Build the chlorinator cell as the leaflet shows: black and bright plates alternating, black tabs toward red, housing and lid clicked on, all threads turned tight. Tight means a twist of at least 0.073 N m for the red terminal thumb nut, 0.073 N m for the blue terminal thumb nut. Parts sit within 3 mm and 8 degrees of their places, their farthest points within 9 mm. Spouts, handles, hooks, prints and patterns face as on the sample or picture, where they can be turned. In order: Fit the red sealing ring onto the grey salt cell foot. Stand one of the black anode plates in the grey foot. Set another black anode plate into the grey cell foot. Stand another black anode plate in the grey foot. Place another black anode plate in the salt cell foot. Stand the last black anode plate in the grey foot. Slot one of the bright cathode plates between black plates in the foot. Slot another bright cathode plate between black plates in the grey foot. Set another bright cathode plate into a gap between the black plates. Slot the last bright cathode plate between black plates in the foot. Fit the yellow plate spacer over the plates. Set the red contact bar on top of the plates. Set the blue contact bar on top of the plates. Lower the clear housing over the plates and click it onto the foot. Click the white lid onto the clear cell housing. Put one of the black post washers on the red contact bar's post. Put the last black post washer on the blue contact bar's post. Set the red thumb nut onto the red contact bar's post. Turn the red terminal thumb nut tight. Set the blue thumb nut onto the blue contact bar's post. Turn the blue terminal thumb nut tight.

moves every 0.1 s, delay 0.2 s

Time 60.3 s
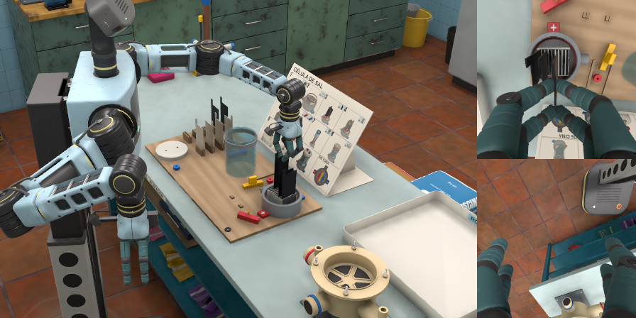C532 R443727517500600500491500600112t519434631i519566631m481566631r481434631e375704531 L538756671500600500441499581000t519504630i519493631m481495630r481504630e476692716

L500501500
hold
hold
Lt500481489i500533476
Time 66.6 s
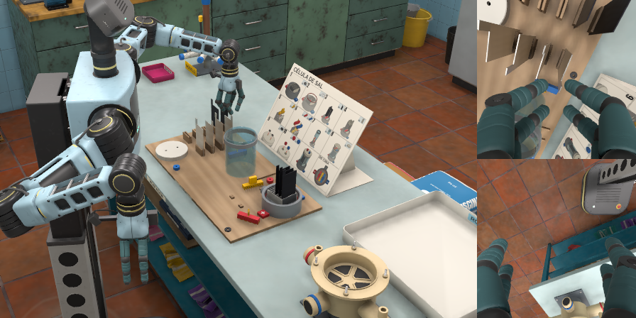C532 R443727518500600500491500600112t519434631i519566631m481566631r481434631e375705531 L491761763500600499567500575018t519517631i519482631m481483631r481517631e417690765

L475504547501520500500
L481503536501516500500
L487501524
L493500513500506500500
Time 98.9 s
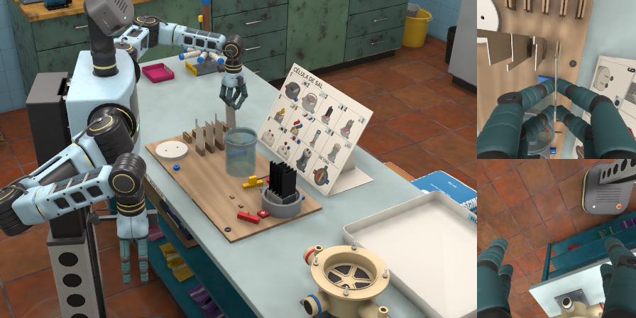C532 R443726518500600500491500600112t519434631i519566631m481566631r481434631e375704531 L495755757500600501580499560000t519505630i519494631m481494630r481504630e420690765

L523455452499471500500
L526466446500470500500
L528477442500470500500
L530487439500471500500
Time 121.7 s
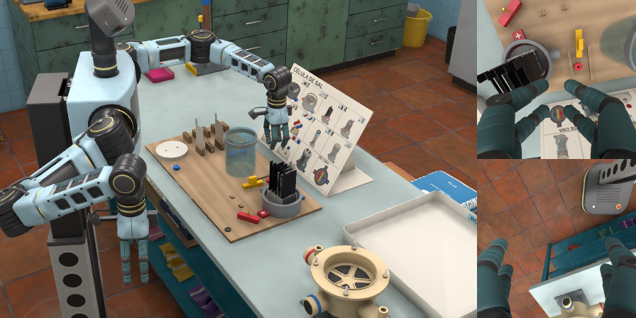C532 R443727518500600500491500600112t519434631i519566631m481566631r481434631e375704531 L528753689501600500475500597017t518517631i519483631m481483631r481517631e468690733

L460508561500534501500e454496543
L459508561500534501500e452498538
L459508561500533501500
L460508561500533501500
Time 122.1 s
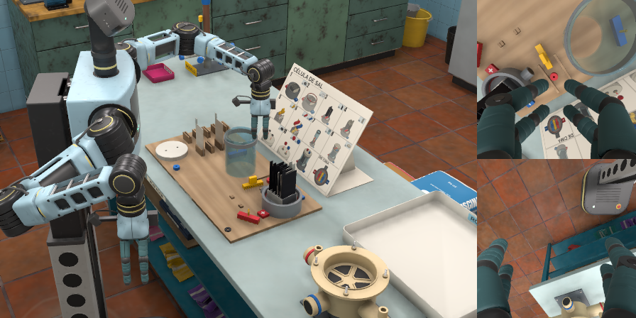C532 R443727517500600500491500600112t519434631i519566631m481566631r481434631e375704531 L516755707501600500512500599017t518517631i519483631m481483631r481517631e455690749

L460508561501533501500
L460508560501533501500
L460508560501533501500
L461509559500533501500
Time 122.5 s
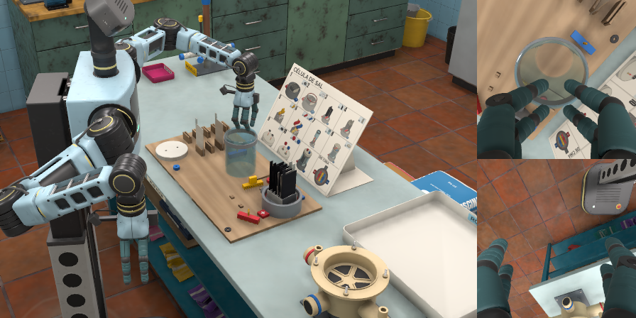C532 R443727518500600500491500600112t519434631i519566631m481566631r481434631e375704531 L504758727501600499546500589017t518517631i519483631m481483631r481517631e438690759

L462509557500532500500
L465509553500529500500
L471508544501525500500
L478506534501519500500
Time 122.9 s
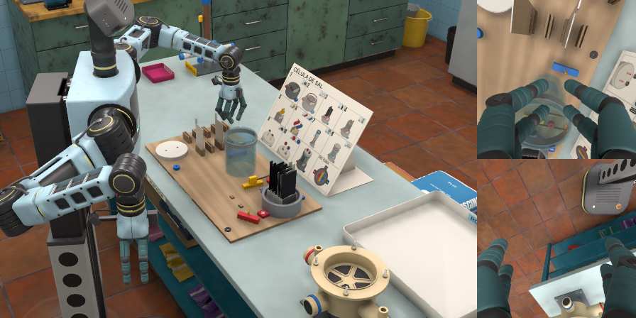C532 R443727518500600500491500600112t519434631i519566631m481566631r481434631e375704531 L492761745500600499574501567017t518517631i519483631m481483631r481517631e421690764

L485504522501513501500
L491502512
L496501505
hold
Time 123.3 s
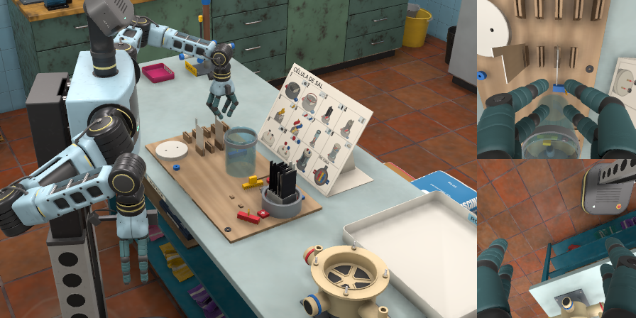C532 R443726518500600500491500600112t519434631i519566631m481566631r481434631e375704531 L485763756500600499586501551017t518517631i519483631m481483631r481517631e412690765

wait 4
L500499499
hold
L500500499
L500500499
hold
hold
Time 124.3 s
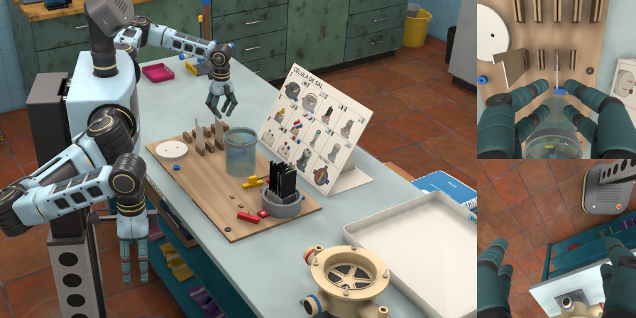C532 R443727518500600500491500600112t519434631i519566631m481566631r481434631e375704531 L484763756499600500587501550017t518517631i519483631m481483631r481517631e411690765

L500507500500500499500t500499500
L500515500t500495498i500506498m500506498r500494498
L500525500500501499500t500498500i500503500m500502500r500498500
L499530500t500496498i500507498m500506498r500493498
L499528500t500501501i500499501m500498501r500501501
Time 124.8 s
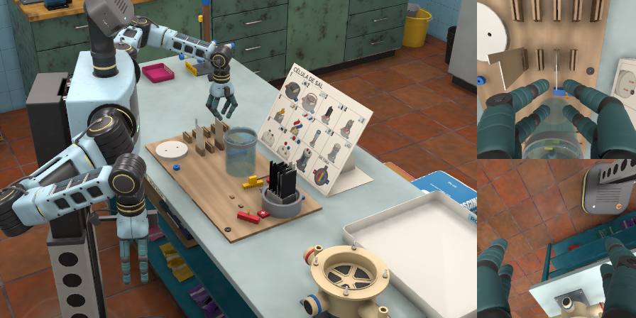C532 R443727518500600500491500600112t519434631i519566631m481566631r481434631e375704531 L485766756500600500587500550013t518514631i519485630m481486630r481515630e412690765

L499523500i500499501m500499501r500501501
L499514500
hold
hold
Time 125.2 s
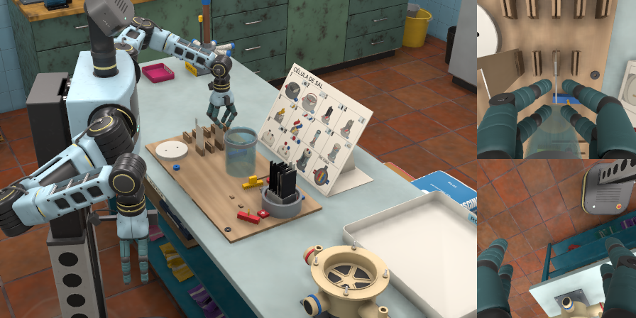C532 R443727518500600500491500600112t519434631i519566631m481566631r481434631e375704531 L485774756500600500587500549011t518514631i519486631m481486631r481513631e414691765

hold
hold
L500500500t500494500i500505500m500505500r500495500
hold
Lt500494500i500505500m500505500r500495500
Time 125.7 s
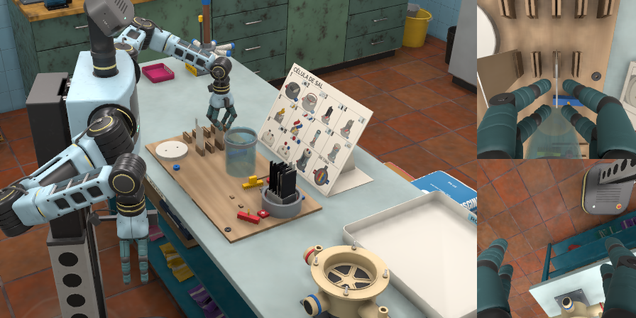C532 R443727518500600500491500600112t519434631i519566631m481566631r481434631e375704531 L484775756500600500587500549012t518514631i519486631m481486631r481514631e414692765

Lt500494500i500506500m500505500r500495500
L499498500i500505500m500505500r500495500
L499490500t500499500i500501500m500503500r500497500
L500481500t500491495i500514493m500512494r500488494
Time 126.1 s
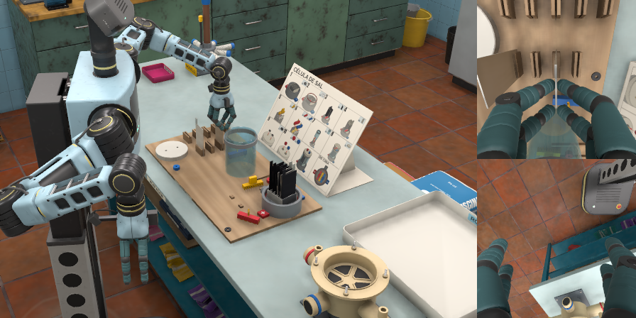C532 R443727518500600500491500600112t519434631i519566631m481566631r481434631e375704531 L485775756500600500587500549000t518508632i519491631m481491631r481509631e414692765

L500469499t500483490i500526484m500523485r500477485
L500459498500501500500t500478485i500533476m500531477r500469477
L502449493500506500500t500479487i500532477m500529479r500471479
L506441486500513500500i500532477m500529479r500470479
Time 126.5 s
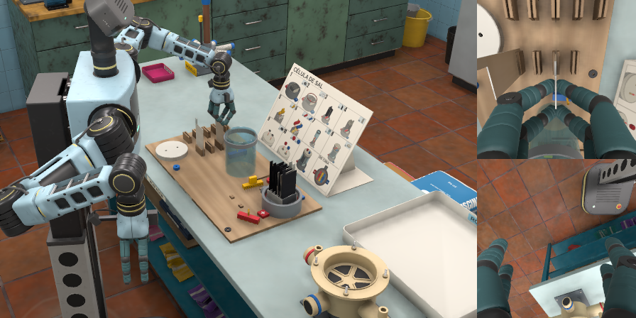C532 R443726518500600500491500600112t519434631i519566631m481566631r481434631e375704531 L485769756500600500587500549000t518505631i519493631m481495630r481505630e413691765

L511438477500519500500
L515437469500524501500
L518439463500526501500
Re500500500 L520442458500527501500e532490497
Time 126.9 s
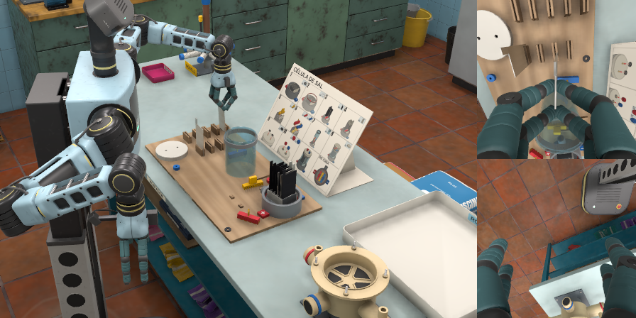C532 R443726518500600500491500600112t519434631i519566631m481566631r481434631e375704531 L487751752501600500593499537000t518505630i519493631m481495630r481505630e411689765

L523453451500527500500e539488494
L526465444500528500500
L529479439500528500500
L531489435500527500500
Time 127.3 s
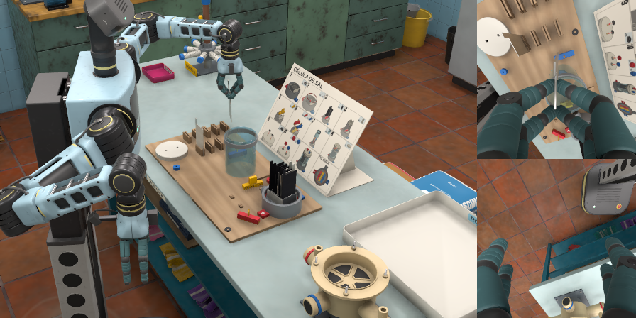C532 R443727518500600500491500600112t519434631i519566631m481566631r481434631e375704531 L494734738500600500600500509000t518505630i519493631m481495630r481505630e420687765

L532495433500526500500
L532498432499526500500
L531499432499526500500e554492468
L531499432499526499500
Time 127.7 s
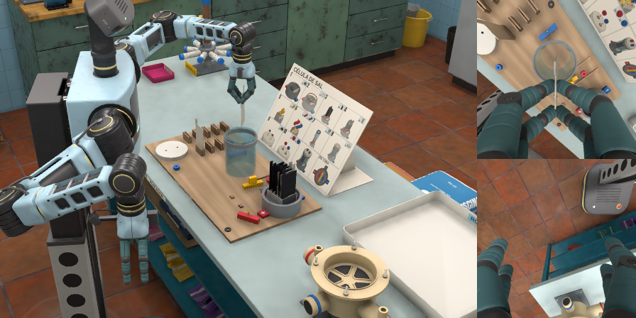C532 R443727518500600500491500600112t519434631i519566631m481566631r481434631e375704531 L504730718500600501598501479000t518505630i519493631m481495630r481505630e437684760

L531499433499526499500
L531499433500526499500
L531499432499526499500
L531499433499526499500
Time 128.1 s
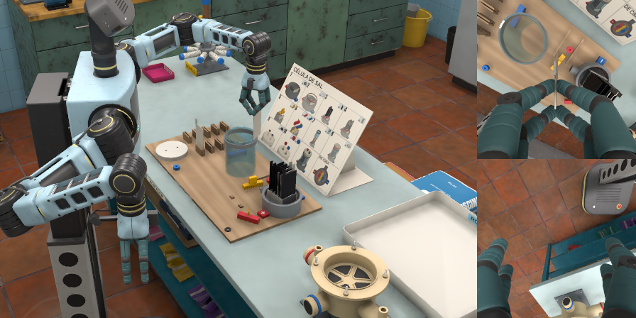C532 R443727518500600500491500600112t519434631i519566631m481566631r481434631e375704531 L514730697499600500588501452000t518505630i519493631m481495630r481505630e455681749

L529500437499525499500
L526500443499523499500
L521500455499518499500
L515499467499513499500
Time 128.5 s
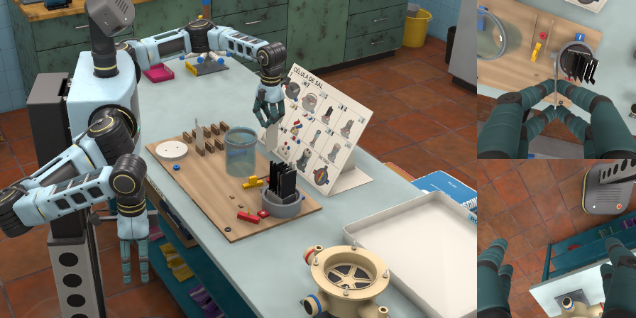C532 R443727517500600500491500600112t519434631i519566631m481566631r481434631e375704531 L524730677499600500571501430000t518505630i519493631m481495630r481505630e469681732

L509499481
L504499491500504499500
hold
L500500500500501499500
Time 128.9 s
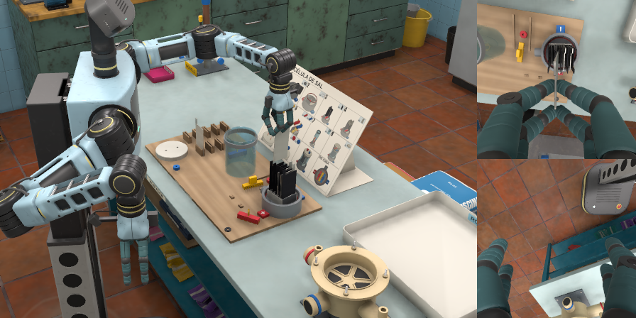C532 R443727517500600500491500600112t519434631i519566631m481566631r481434631e375704531 L529730666499600500561501421000t518505630i519493631m481495630r481505630e474681720

hold
hold
hold
Lt500480488i500533476
L498499503
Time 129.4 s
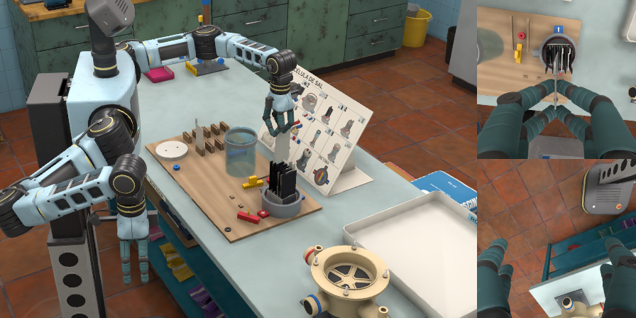C532 R443727517500600500491500600112t519434631i519566631m481566631r481434631e375704531 L529730665500600500560500420000t518505630i519493631m481495630r481505630e475681719

hold
L498499503
L498499502
hold
hold
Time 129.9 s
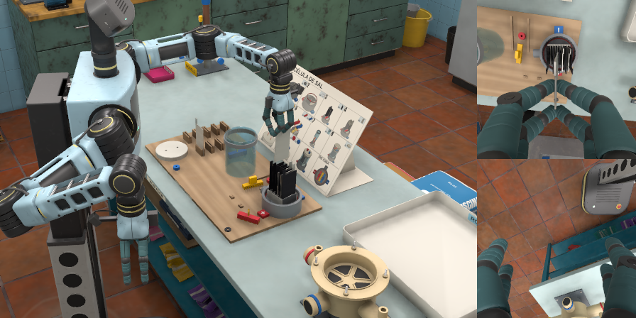C532 R443727517500600500491500600112t519434631i519566631m481566631r481434631e375704531 L529730666500600500560500420000t518505630i519493631m481495630r481505630e475681719

L498506502501499497500
L497513503503499495500
L497525503503499495500
L497535503
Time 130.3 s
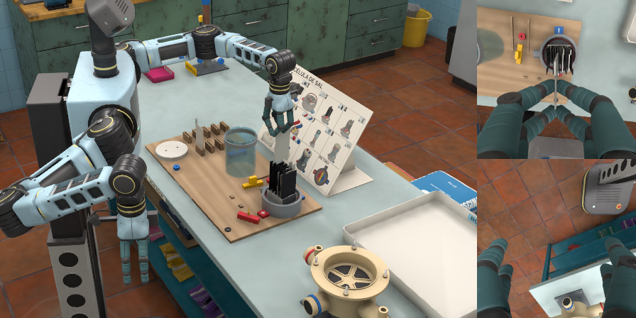C532 R443727517500600500491500600112t519434631i519566631m481566631r481434631e375704531 L529731666501600501560500420000t518505630i519493631m481495630r481505630e474681720

L498543502
L499547501
L498547501
L498544501
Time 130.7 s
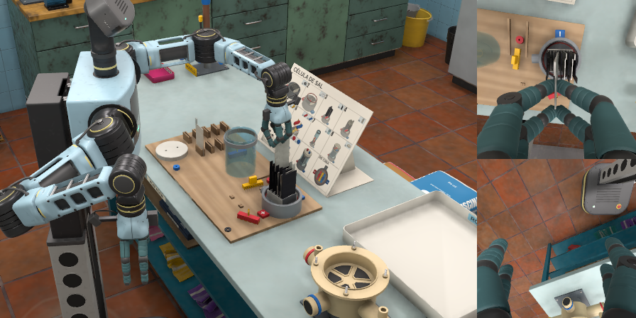C532 R443727517500600500491500600112t519434631i519566631m481566631r481434631e375704531 L529742667504600503561500420000t518505630i519493631m481495630r481505630e474685721

L498536501
L498527501
L498516501
hold
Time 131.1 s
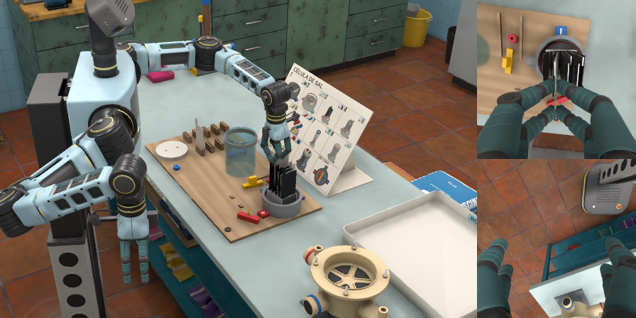C532 R443727517500600500491500600112t519434631i519566631m481566631r481434631e375704531 L529755666504600503561500420000t518505630i519493631m481495630r481505630e474691721

hold
L499500501t500481489
hold
hold
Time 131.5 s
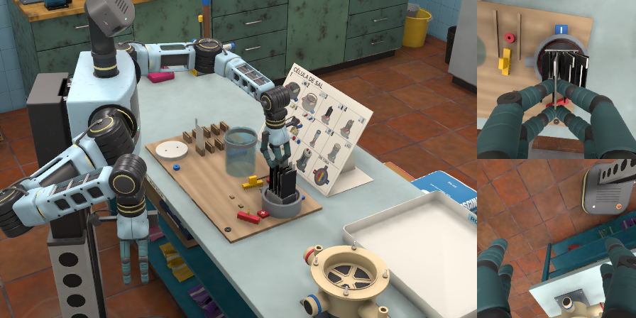C532 R443727517500600500491500600112t519434631i519566631m481566631r481434631e375704531 L529758667505600503561500420000t518505630i519493631m481495630r481505630e474693720

L499500501
L499501500
L499502500
L499503500
L499503501
L499504501
L499504501
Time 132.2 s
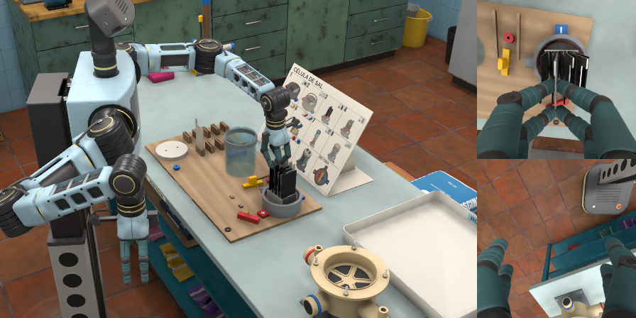C532 R443727517500600500491500600112t519434631i519566631m481566631r481434631e375704531 L529759666505600503561500420000t518505630i519493631m481495630r481505630e474693720

L499505501
L499505501
L499505501
hold
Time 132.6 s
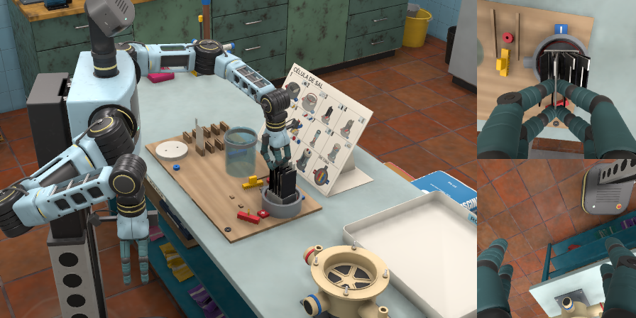C532 R443727517500600500491500600112t519434631i519566631m481566631r481434631e375704531 L529761666505600503561500420000t518505630i519493631m481495630r481505630e474694720

hold
hold
Li500534475
hold
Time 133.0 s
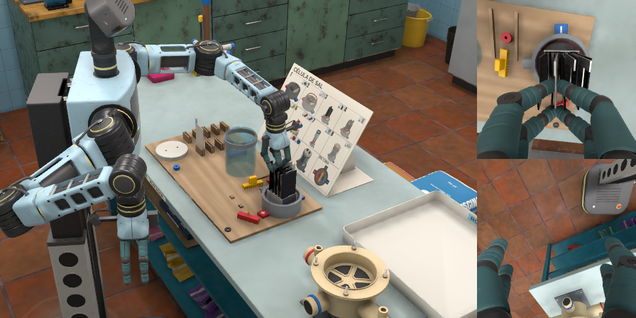C532 R443727517500600500491500600112t519434631i519566631m481566631r481434631e375704531 L529762666505600503561500420000t518505630i519493631m481495630r481505630e474695720

hold
L499500501t500490495i500519489m500516491r500484491
Lt500499500i500499500m500499500r500499500
Lt500502500i500498500m500498500r500502500
Lt500504500i500496500m500496500r500504500
Lt500510500i500492500m500492500r500509500
Lt500510500i500491499m500492500r500509500
Li500494500
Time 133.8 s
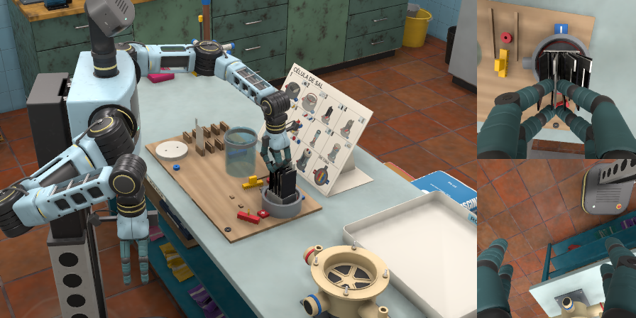C532 R443727517500600500491500600112t519434631i519566631m481566631r481434631e375704531 L529762666505600503561500420001t518508631i519490631m481492630r481507631e474695720

Lt500503500r500504500
Lm500498500
hold
L498495501
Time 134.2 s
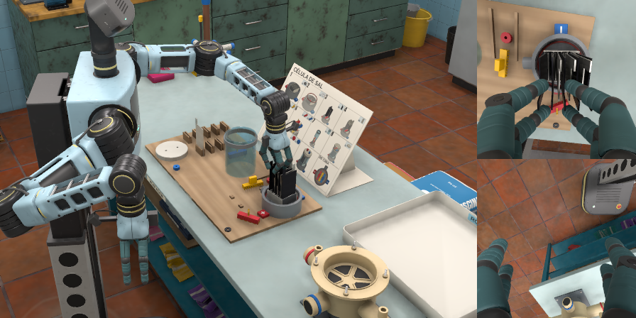C532 R443727517500600500491500600112t519434631i519566631m481566631r481434631e375704531 L529762666505600503561500420018t518517631i519483631m481484630r481516631e474695720

L498487501r500501500
L497476502500499500500
L495465505500498500500
L488465515500492500500
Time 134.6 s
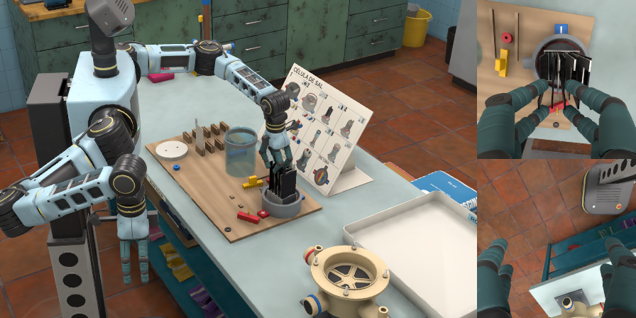C532 R443727517500600500491500600112t519434631i519566631m481566631r481434631e375704531 L529762666505600503561500420018t518517631i519483631m481483631r481516631e474694720

L476477531500484501500
L466491544499478501500e476492547
L459501553499474501500e470496551
L456506556499472501500
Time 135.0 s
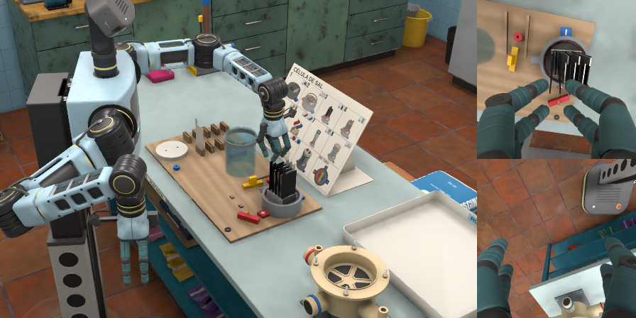C532 R443727517500600500491500600112t519434631i519566631m481566631r481434631e375704531 L526751670505600504566499425018t518517631i519483631m481483631r481517631e472690725

L455509556499471502500
L455510556499471502500
L456510556499471502500
L456510556499471502500
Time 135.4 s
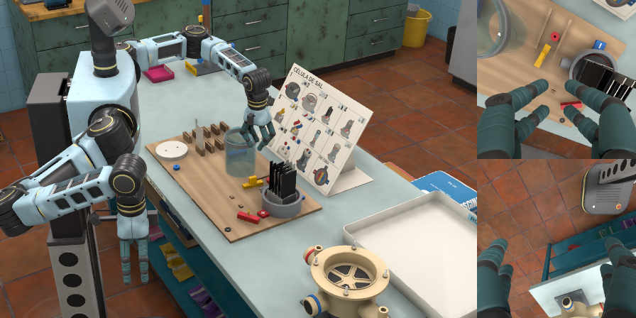C532 R443727518500600500491500600112t519434631i519566631m481566631r481434631e375704531 L514752686504600503585499447018t518517631i519483631m481483631r481517631e462689742

L455510556499471501500
L455510556499471501500
L455510555499471501500
L455510555499471501500
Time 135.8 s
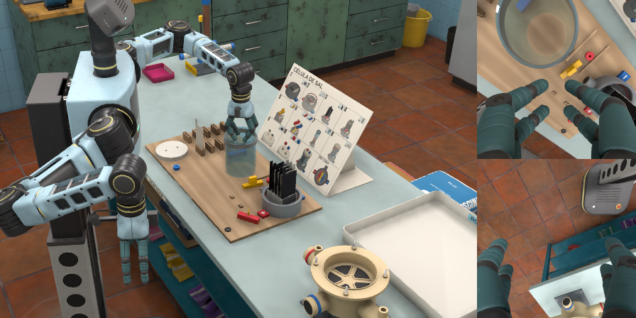C532 R443727517500600500491500600112t519434631i519566631m481566631r481434631e375704531 L500755704502600502597499475018t518517631i519483631m481483631r481517631e445690756

L455510555499471501500
L456510555499471501500
L456510555500471501500
L458509552500473501500
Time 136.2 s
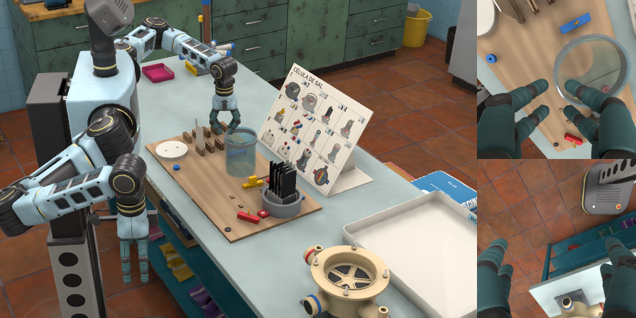C532 R443727518500600500491500600112t519434631i519566631m481566631r481434631e375704531 L487758721501600501600499507018t518517631i519483631m481483631r481517631e425690764

L461508548500475501500
L467507540500479500500e454497495
L475505531500484500500e466499495
L483504521500489500500e477501496
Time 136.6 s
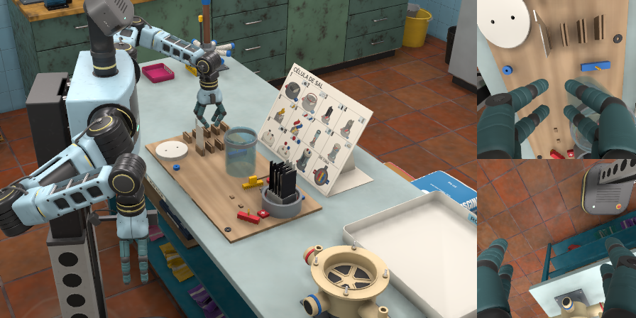C532 R443727518500600500491500600112t519434631i519566631m481566631r481434631e375704531 L473761738500600500593500536018t518517631i519483631m481483631r481517631e404689765

hold
hold
L499500502
hold
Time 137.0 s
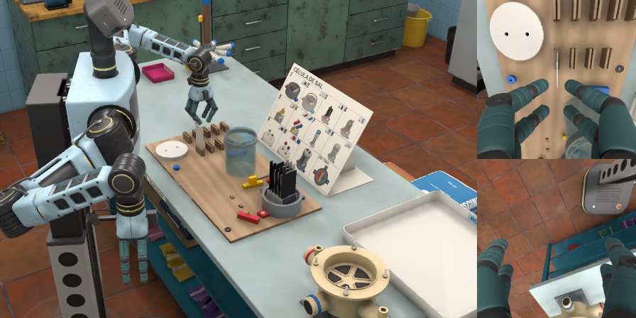C532 R443726518500600500491500600112t519434631i519566631m481566631r481434631e375705531 L467763746500600500587500549018t518517631i519483631m481483631r481517631e395689764

hold
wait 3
L501500498
hold
hold
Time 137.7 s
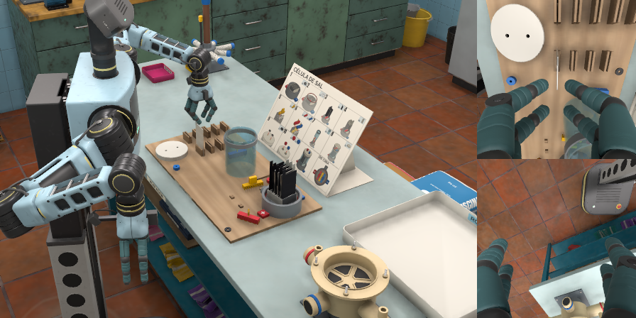C532 R443727518500600500491500600112t519434631i519566631m481566631r481434631e375705531 L466763746500600500587500550018t518517631i519483631m481483631r481517631e395689764

hold
hold
L500507500t500497500i500503500m500502500r500497500
L501515501t500495499i500509497m500507498r500492498
L501524501t500498500i500503500m500502500r500498500
